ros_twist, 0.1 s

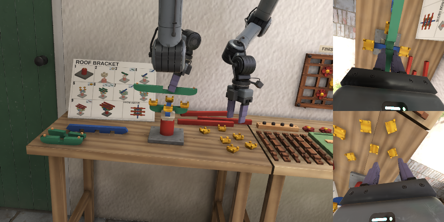R 71 -127 141, 0 0 -100, -100 0 0, 53. L 284 44 221, 15 22 -96, 82 -57 0, 19. Base. Camera -670 707 508, 79 -53 -32, -54 -84 7

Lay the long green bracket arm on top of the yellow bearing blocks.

right_twist: {linear: {x: 0.000, y: 0.000, z: 0.000}, angular: {x: 0.00, y: 0.00, z: 0.00}}
right_gripper: {position: 0.053}
left_twist: {linear: {x: -0.039, y: -0.030, z: -0.076}, angular: {x: 0.00, y: 0.00, z: 0.00}}
left_gripper: {position: 0.000}
cmd_vel: {linear: {x: 0.000, y: 0.000}, angular: {z: 0.00}}
